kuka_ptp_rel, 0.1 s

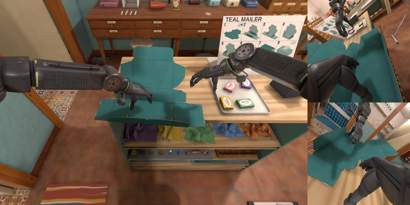R joints 87 45 -100 66 133 -58 -71, 601 -222 919, 1 9 -100, 24 97 9, 81, tips 13 -12 103, 18 91 104, 3 91 104, -10 91 102, -23 89 85. L joints 98 33 -121 95 99 -27 -6, 534 55 880, -1 1 -100, -46 89 1, 78, tips 13 6 105, 18 -85 105, 3 -84 105, -11 -85 102, -24 -84 88. Torso joints 710. Base. Head 0 50. Camera 133 -1 1375, 64 0 -77, 0 -100 0

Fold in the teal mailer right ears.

L: PTP_REL {A1 -0.04, A2 -0.01, A3 0.04, A4 -0.06, A5 0.05, A6 -0.03, A7 -0.08}
L: GRIP(77.9)
